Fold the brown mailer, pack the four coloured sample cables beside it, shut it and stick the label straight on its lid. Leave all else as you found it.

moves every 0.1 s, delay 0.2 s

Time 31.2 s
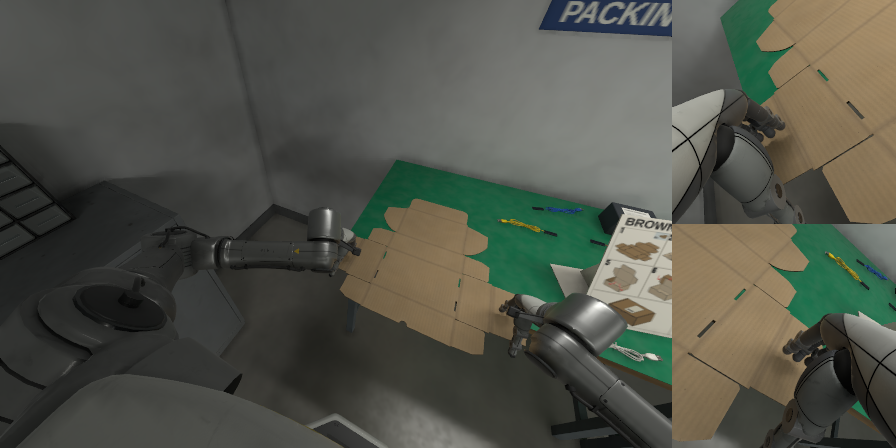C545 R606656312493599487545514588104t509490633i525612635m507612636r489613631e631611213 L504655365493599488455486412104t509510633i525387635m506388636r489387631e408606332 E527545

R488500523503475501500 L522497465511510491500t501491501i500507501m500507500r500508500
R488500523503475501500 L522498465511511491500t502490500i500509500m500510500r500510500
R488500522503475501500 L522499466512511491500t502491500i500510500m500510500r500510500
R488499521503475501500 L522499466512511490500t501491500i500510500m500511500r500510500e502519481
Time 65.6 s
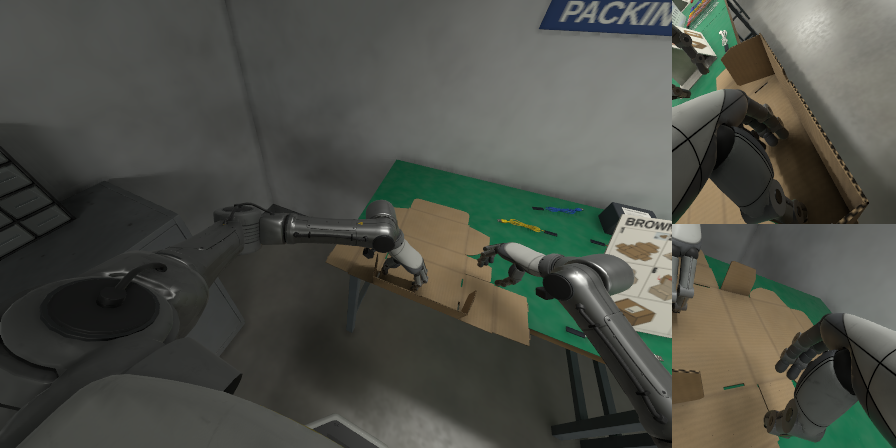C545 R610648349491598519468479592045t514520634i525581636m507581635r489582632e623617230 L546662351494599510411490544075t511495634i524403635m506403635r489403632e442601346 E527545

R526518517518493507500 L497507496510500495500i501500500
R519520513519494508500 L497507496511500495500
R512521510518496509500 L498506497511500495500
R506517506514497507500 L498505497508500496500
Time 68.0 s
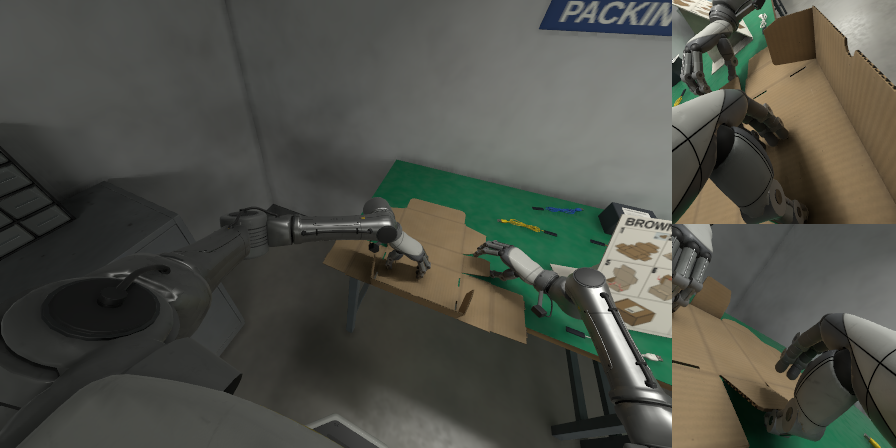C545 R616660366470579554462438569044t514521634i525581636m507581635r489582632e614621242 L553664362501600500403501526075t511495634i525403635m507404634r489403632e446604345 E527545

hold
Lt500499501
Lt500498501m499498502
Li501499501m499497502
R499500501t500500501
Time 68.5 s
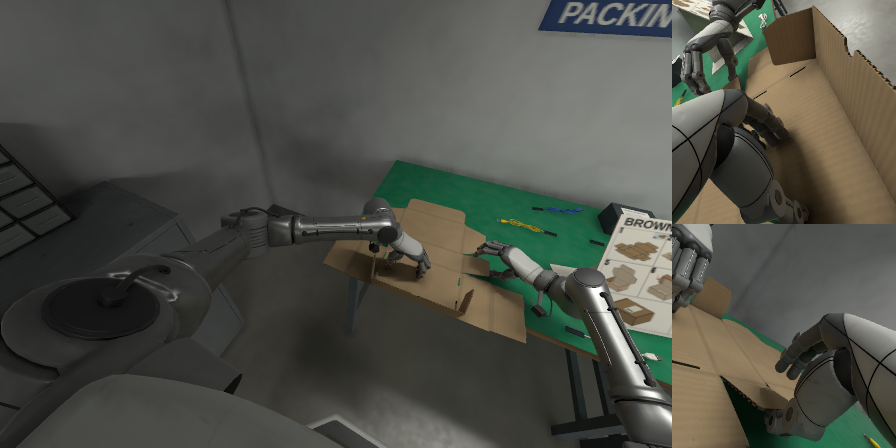C545 R616660366470579554462438569044t514520634i525581636m507581635r489582632e614621243 L553664362501600500403501526075t511496634i525404635m507405634r489403632e446604346 E527545

Rt500500501 Li501499500
Rt500501500 Lt500498500m498496501
R500500500
R499499501t500501499
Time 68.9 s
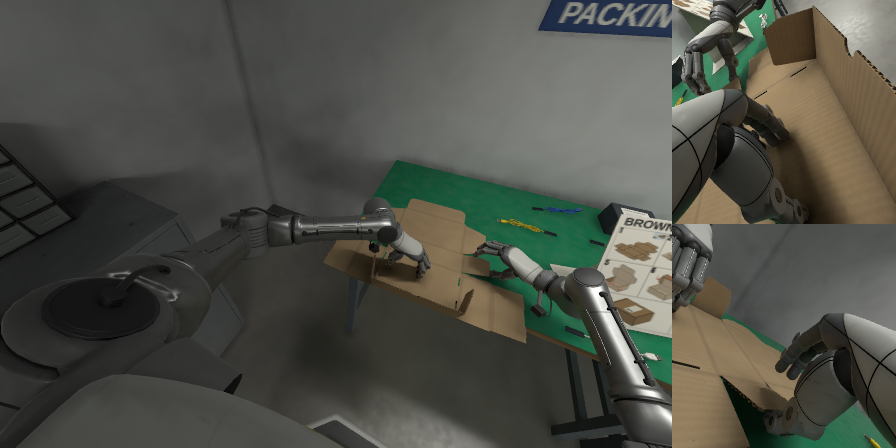C545 R616660366470579554462438569045t513520635i525581636m507581635r489582632e614621243 L553664362501600500403501526075t511495634i525404636m507405635r489403632e446604346 E527545

R493496507498498499500 Lm498495502
R487492512496495498500 Lt500497500
R484487513492492495500
R485483512488490492500 Li500499500m497494502
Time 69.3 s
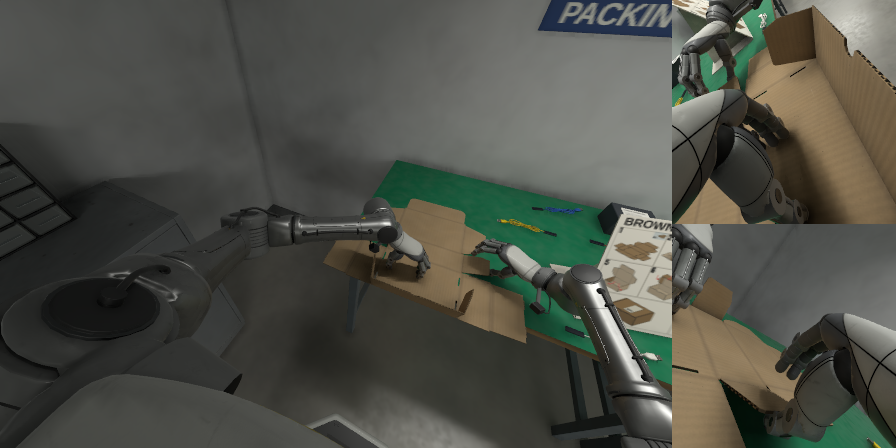C545 R615659368470580552460440569046t513519634i525581636m507581635r489582632e614620244 L553664362501600500403501526075t511495634i525404635m507405635r489403632e446604346 E527545

R484483511486489490500t500502500
R482485510486489489500
R479488510487490489500t500503500 Lt501497500m498494502
R477490511488490489500 Li500501500m498494502
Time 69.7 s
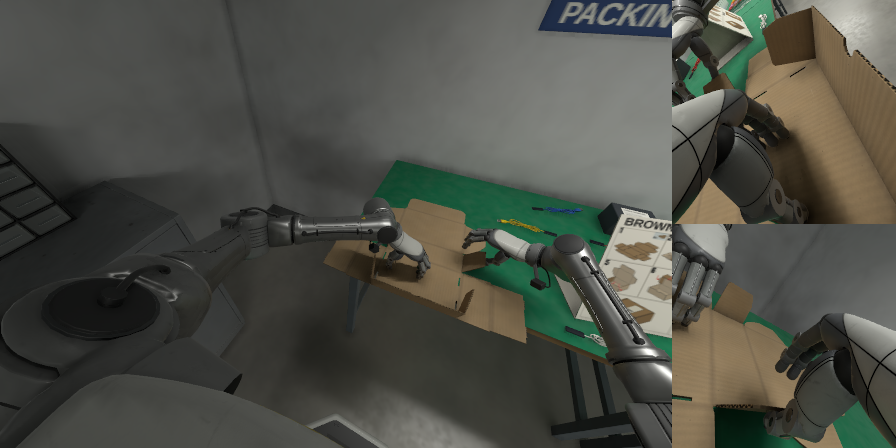C545 R608654372473590533443457571046t513519634i525581636m507581635r489582632e618611254 L553664362501600500404501526075t511495634i525403635m506404635r489403632e446604346 E527545

R476495511488489488500 Lt501496501
R474499512489489488500
R472505512490489488500 Lm498493502
R471510511491488488500
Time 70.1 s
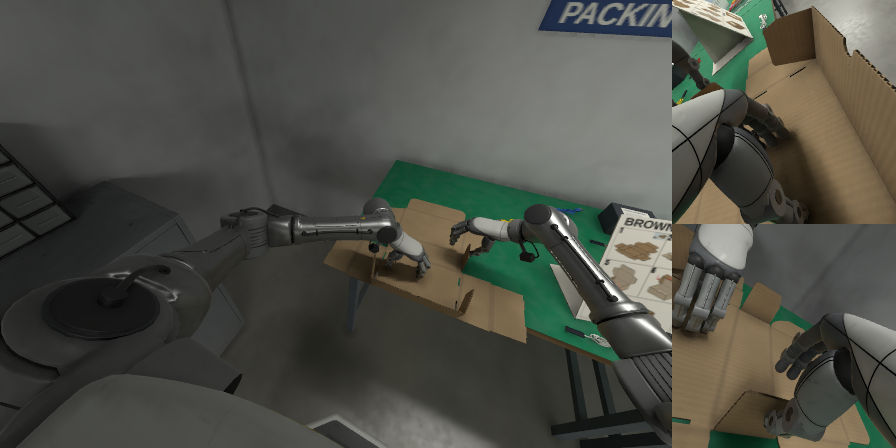C545 R599651376486598513427481566045t514520634i525581636m507581635r489582632e616601267 L553664362501600500404501526075t511495634i525404635m506404635r489403632e446604346 E527545

R472516511493490491500
R475521510496492495500
R482521507
R489517504
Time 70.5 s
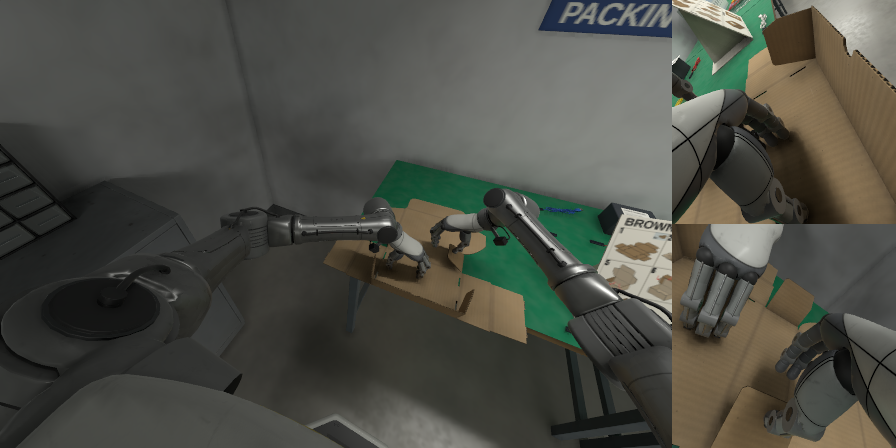C545 R588656380499600500416499555045t514520634i525581636m507581635r489582632e605594282 L553664362501600500404501526075t511494634i525404635m506404635r489403632e446604345 E527545

R495510502t500502499 Lm499494502
R499504500
hold
R501500499 Lt500498500
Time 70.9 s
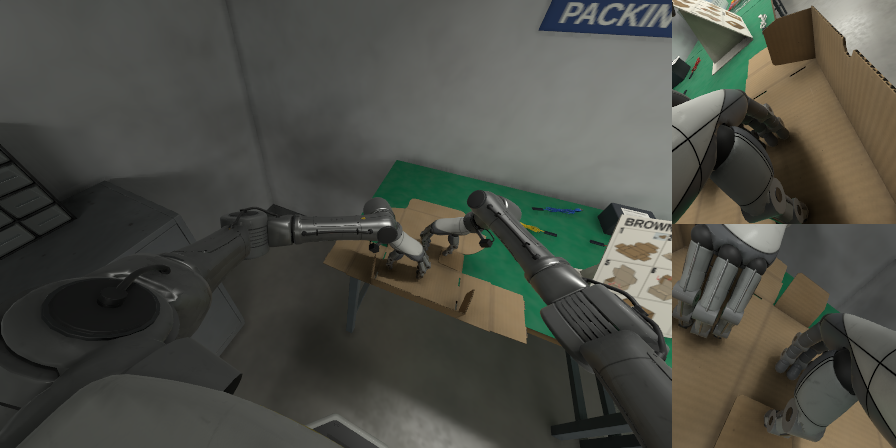C545 R584662382500600500415500553045t514520634i525581636m507581635r489582632e597594287 L553664362501600500404501526074t511494634i525404635m506403635r489403632e446604346 E527545

R505492497t500502500
R510484495
R515480493500502500500t500500501
R515482493500504500500e520496489 Lt500498500
R511489495t500499501
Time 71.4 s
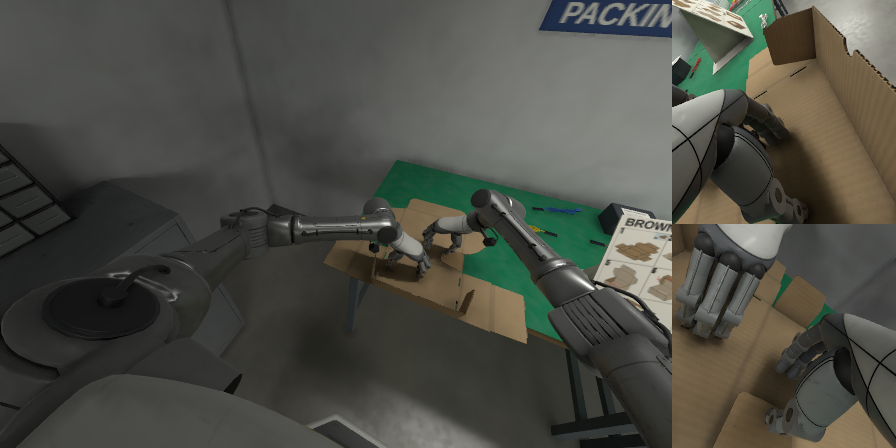C545 R586659381500600500415500553043t514522633i525581636m507581635r489582632e600594285 L553664362501600500403501526074t511494634i525404635m507403635r489403632e446604345 E527545

R504497498500501501500t500499500
Rt500499500
Rt500499500 Lm498493501
hold
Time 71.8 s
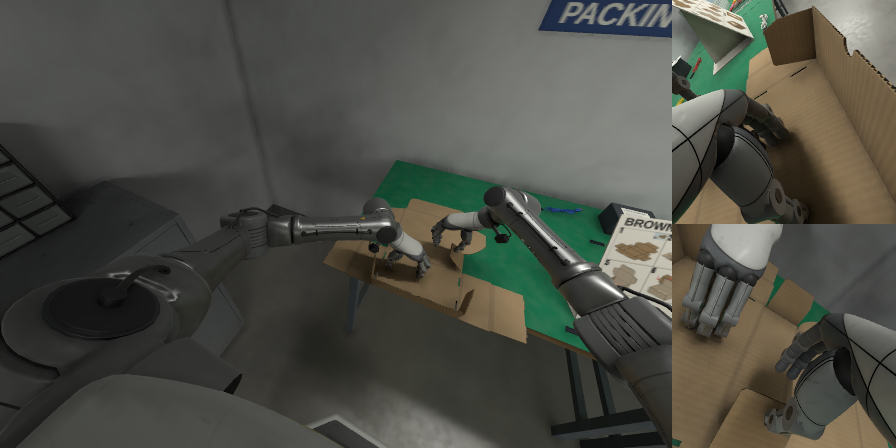C545 R590654379500600500417500556044t514521634i525581636m507581635r489582632e606593282 L553664362501600500403501526075t511495634i525404635m507404635r489403632e446604346 E527545

R501500499t500499500
R506500497501498501500t501504500i500495500m500497501r500496500
R515501494502496503500t501505500i500494500m500496501r500495500
R521503493502494504500t501505500i500493499m500495500r500495500
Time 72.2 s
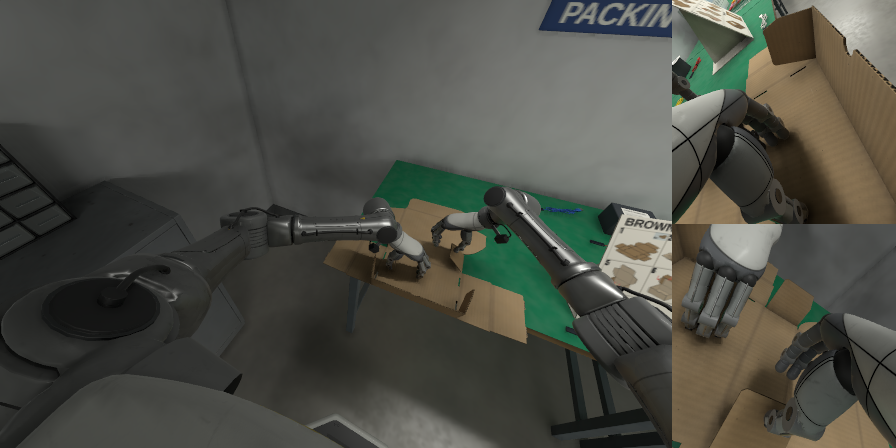C545 R590654379500600500417500556044t514520634i525581636m507581635r489582632e606593282 L553664362501600500403501526075t511494634i525404635m506403635r489403632e446604345 E527545

R520503493502494504500t501505500i500493500m500494500r500495500
R515501494502495503500t501504500i500494500m500494500r500495500
R512500495501497502500t501504500i500495500m500495500r500495500 Lt500498500
R509500496500498502500t501504500i500494500m500494500r500495500
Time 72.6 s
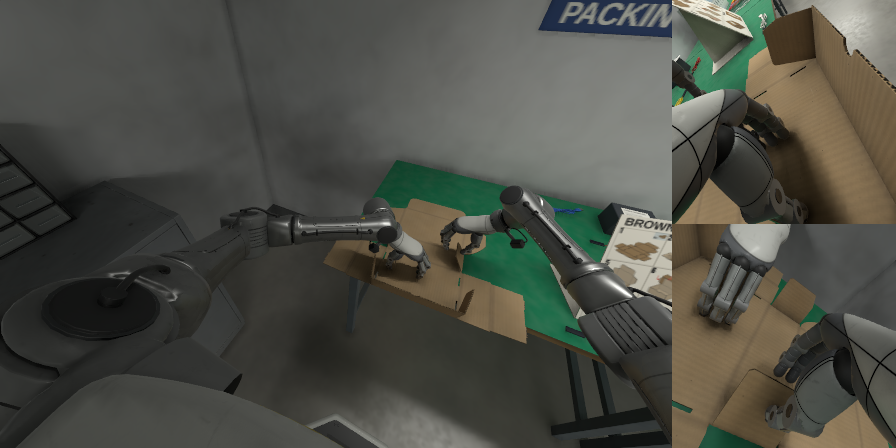C545 R597655377495600503413494550032t514526634i525573635m507575635r489576632e607592282 L553664362501600500403501526075t511494634i525404635m506403635r489403632e446604345 E527545

R507501497500498502500t501505500i500494500m500494500r500494500
R506501497500498501500t501505500i500494500m500494500r500494500
R506501497t501505500i500494500m500494500r500494500 Lm499493502
R506500497501499500500t501505500i500494500m500494500r500494500
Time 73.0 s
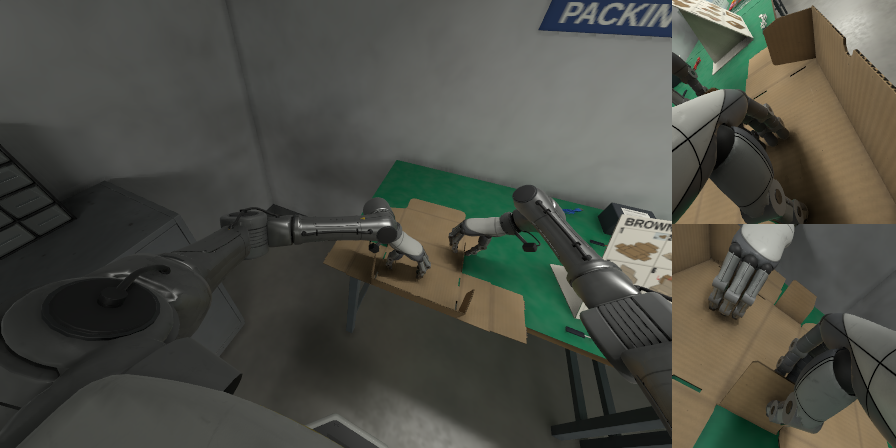C545 R601655375492600504412491546020t515531634i525565636m507568636r489569632e607590283 L553664362501600500403501526075t511494634i525404635m506403635r489403632e446604345 E527545

R505500497t501505500i500494500m500494500r500494500
R504500497500499501500t501505500i500495499m500494499r500494500
R503500498t501505500m500494499r500494500
R503499498t500503500
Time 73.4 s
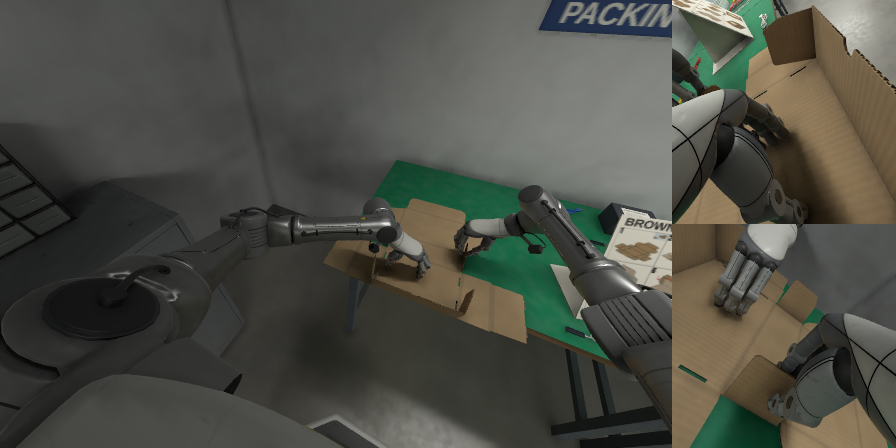C545 R603655374491599505411490544006t516537634i525558636m507560636r489561632e607589283 L553664362501600500403501526075t511494634i525404635m507403635r489403632e446604345 E527545

R504499497t501510497i499494498m500498499r500494499 Lt500498501
R503500497t502520491i498488495m499496497r500496498
Rt503528487i497485493m499494496r500495498
R499498497t503527488
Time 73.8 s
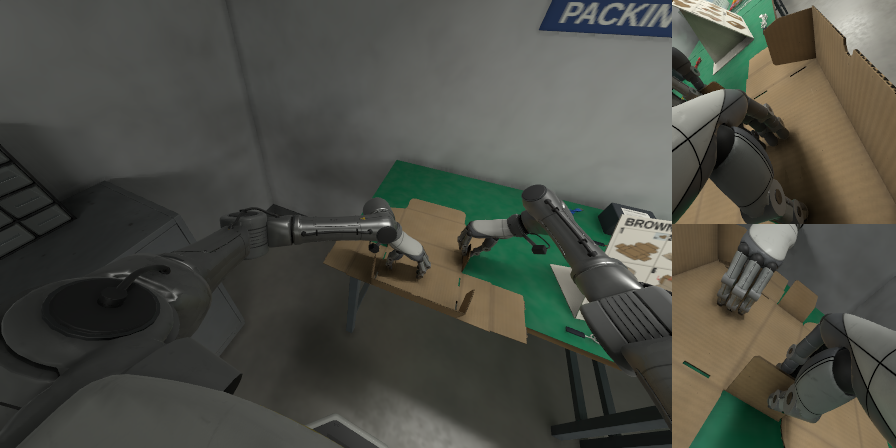C545 R605655374490599505411489544000t517539635i525555635m507556635r489556632e607588284 L553664362501600500403501526075t511494634i525404635m507403635r489403632e446604345 E527545

R496494493t503527488i495486494m500494497
R495492489t503528488 Lm498493502
R494491486500500500500t503528488m500495498
R493492486t503528488i493486493
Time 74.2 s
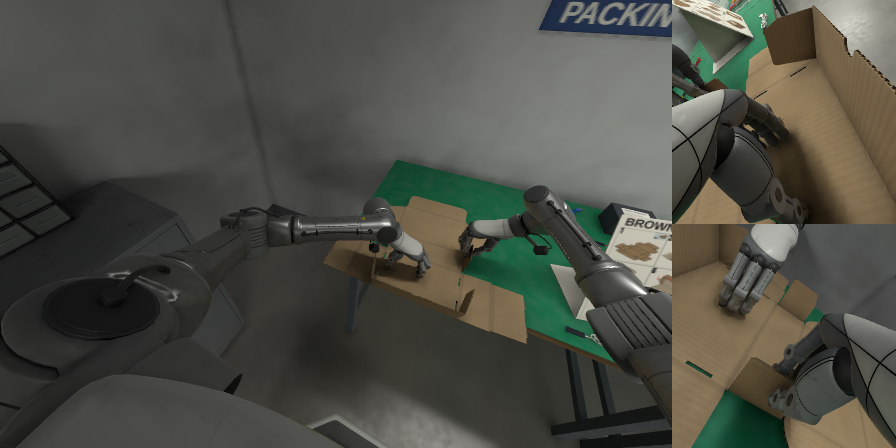C545 R605654372491599505411490544000t517540634i528553635m506554634r489554631e609590280 L553664362501600500403501526074t511494634i525404635m507404635r489403632e446604345 E527545

R493493486t503529487 Lt500498500
R492493486t503528488i494485493
R492494486t503528488
R494496488t503528488e508501490 Lm497493502
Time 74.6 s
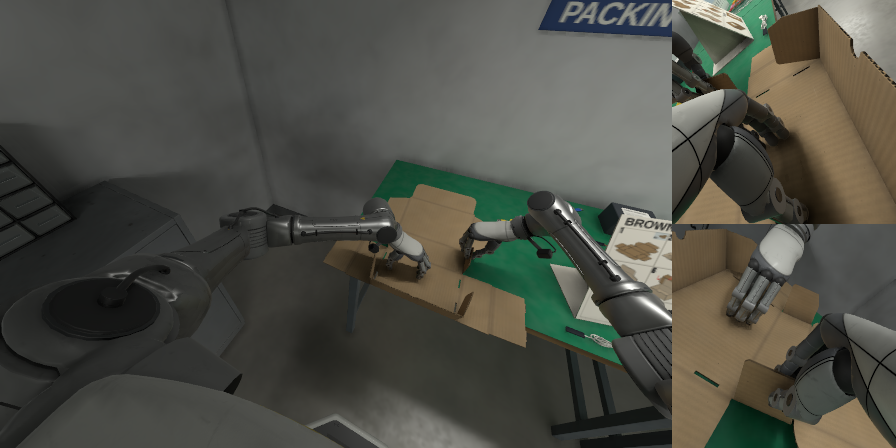C545 R602651368492599506411490544000t517540634i524554635m506554634r489554631e616595272 L553664361502600500404501526075t511495634i525404635m507403635r489403632e445604345 E527545

R496498493t503528487m500496498e504499496
Rt503528487i492484492
Rt503528487
Rt504529488m500497499 Lt501497500
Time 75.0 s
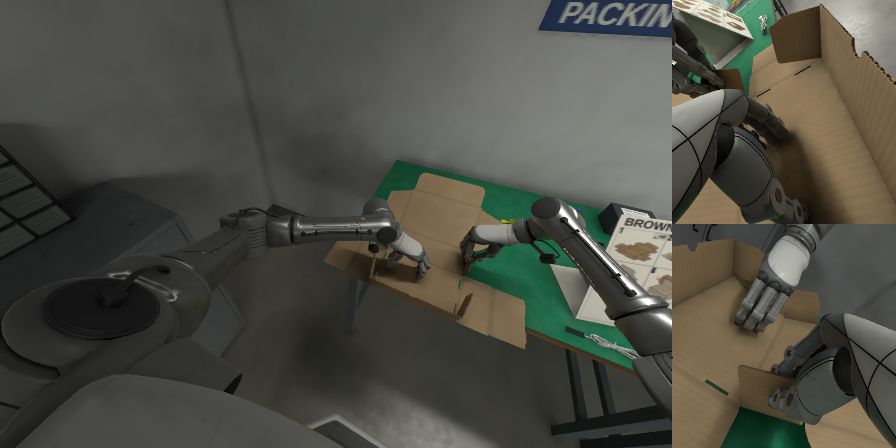C545 R601650364492599506411490544000t517540634i529553635m506554634r489553631e619596267 L553664362502600500404501526076t511495634i525404635m507403635r489403632e445604345 E527545

Rt503528488
R499498498500500500500t504531486i497482491m499495498
R497498494505500497500t504533484i497480490m499494497r500496498 Lm496494502
R494498489512500494500t504534483i496478489m499492496
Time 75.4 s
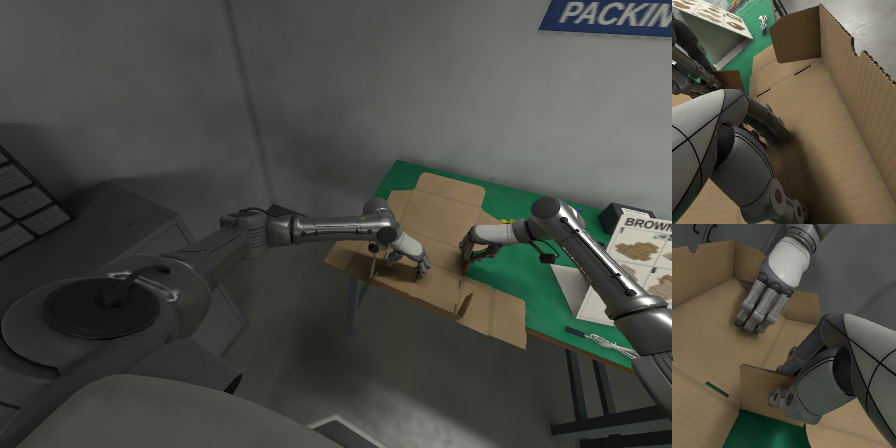C545 R600650363491599505411490544000t517541634i523555635m507555634r489554631e619596267 L553664361502600500404501526076t511495634i525404635m507403635r489403632e446604345 E527545

R492499486515500492500t504535483 Lt501496500
R491499485516500492500t504535483 Lm497495502
R491500485516500492500t504535483
R491502485516500492500t504535483 Lm498496502
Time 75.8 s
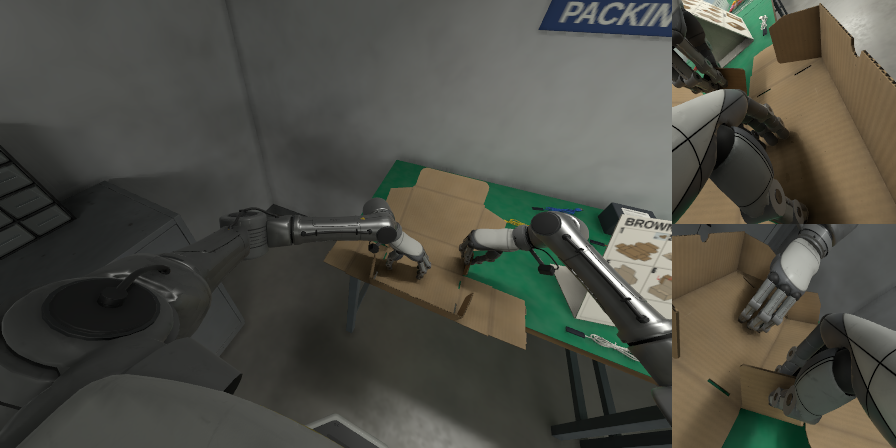C545 R599650361499598519410491543000t517541634i524554635m506554634r489554631e624601256 L553664362502600500404502526076t511495634i525404635m506402635r489403632e445604345 E527545

R492503486516500492500t504535483
R491503486517500492500t504534483 Lm498497502
R491505486517499492500t504534483
R491506486516499492500t504534483
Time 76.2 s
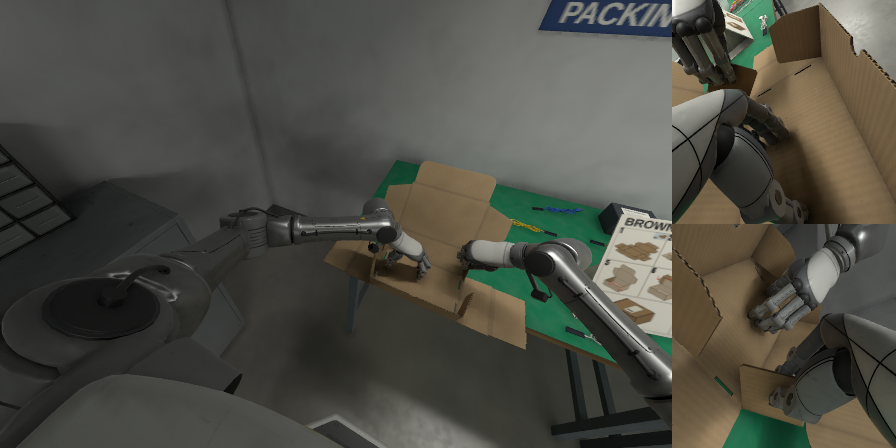C545 R597650356512590542409493541000t517541634i524554636m506554634r489554631e626609241 L553664362502600500404502526076t511495633i525404635m506402635r489403632e446604345 E527545

R492507487516500492500t504534483 Lt501495501m498497502
R492508487516500492500t504534483 Lm498498502
R492509487516500492500t503534483
R492509488516500492500t503534483 Lm498498501
